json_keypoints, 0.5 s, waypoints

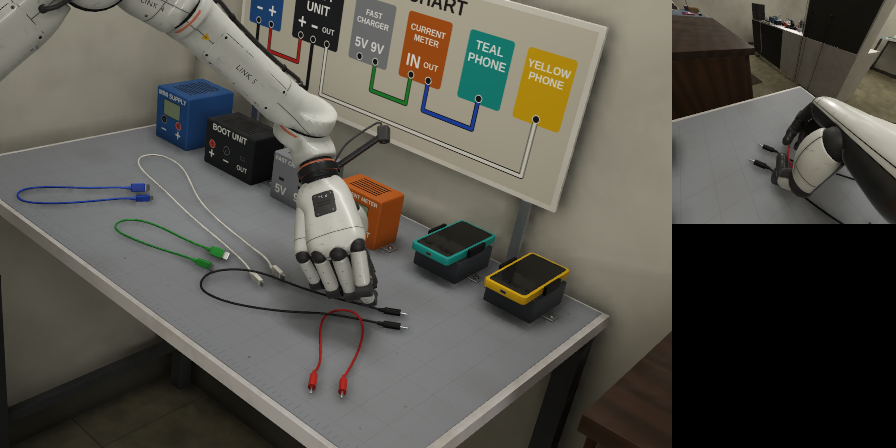R 722 -127 43, 41 -22 -88, -47 -88 0, 7, tips 24 46 155, 25 87 156, 9 62 106, -14 57 94, -31 56 85. Base. Camera 128 -1012 674, 45 78 -44, 89 -44 14
{"arm": {"points": [672.2, -100.1, 149.0, 727.8, -115.2, 42.9, 715.3, -138.6, 43.0], "thumb": [24.4, 46.4, 154.7], "index": [25.4, 87.0, 156.3], "middle": [8.9, 61.5, 105.7], "ring": [-13.9, 57.0, 94.2], "little": [-30.7, 55.8, 84.9]}, "base": [0.0, 0.0, 0.000]}

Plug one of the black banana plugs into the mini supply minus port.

{"arm": {"points": [713.9, -96.7, 103.0, 769.3, -112.3, -3.2, 756.6, -135.6, -3.1], "thumb": [24.4, 46.7, 154.1], "index": [25.3, 87.0, 156.3], "middle": [8.8, 61.6, 105.9], "ring": [-14.1, 57.0, 94.4], "little": [-30.4, 55.9, 85.1]}, "base": [0.1, -0.1, 0.000]}
